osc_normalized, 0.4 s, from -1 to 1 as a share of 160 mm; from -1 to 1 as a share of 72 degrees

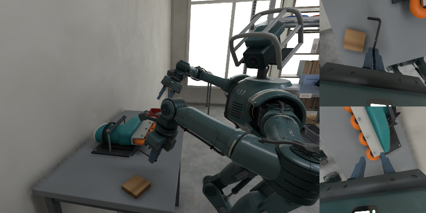R 480 -56 189, 47 33 -82, 88 -23 42, 40. L 449 331 87, 34 -12 -93, -46 -89 -5, 4. Base. Camera 330 831 438, 18 -94 -30, -98 -18 -1

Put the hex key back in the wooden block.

[0.000, 0.000, 0.000, 0.000, 0.000, 0.000, 0.27, -0.037, 0.344, -0.205, 0.232, -0.077, 0.011, 1.00, 0.000, 0.000, 0.000]
